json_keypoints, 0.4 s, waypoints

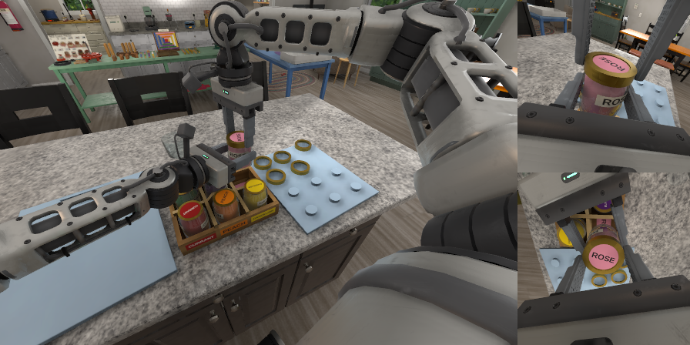R 465 -243 182, 0 0 -100, 99 13 0, 59. L 466 -246 139, 24 -96 -14, -97 -24 0, 60. Base. Head -35 42. Camera 109 -48 426, 61 -43 -66, -58 -82 0
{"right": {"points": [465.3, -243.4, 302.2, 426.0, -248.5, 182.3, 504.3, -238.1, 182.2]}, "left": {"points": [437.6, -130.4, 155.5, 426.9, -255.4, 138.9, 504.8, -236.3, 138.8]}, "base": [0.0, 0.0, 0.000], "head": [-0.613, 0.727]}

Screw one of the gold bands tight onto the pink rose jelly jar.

{"right": {"points": [465.3, -243.4, 304.2, 432.4, -245.9, 184.3, 497.9, -240.7, 184.2]}, "left": {"points": [436.4, -131.6, 155.7, 431.8, -255.9, 139.1, 503.1, -236.6, 139.0]}, "base": [0.0, -0.1, 0.000]}
